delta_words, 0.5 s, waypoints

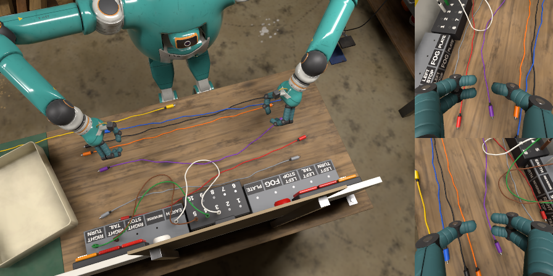R -278 1003 345, 49 86 -12, 1 -14 -99, 22, tips 0 -20 130, 12 19 130, -12 19 131. L 225 985 443, -41 83 -37, -46 17 87, 22, tips 0 20 129, 12 -19 131, -12 -19 130. Base. Camera 1110, 1 94 35, 100 -1 0

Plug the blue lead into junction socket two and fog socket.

R left 75 down 76 away 90 tipaway 5 ccw 9 tipleft 30i500500500m500501500 L right 85 down 91 away 133 tipaway 20 cw 12 tipright 27t500500500i500500500m500501500 B500500500
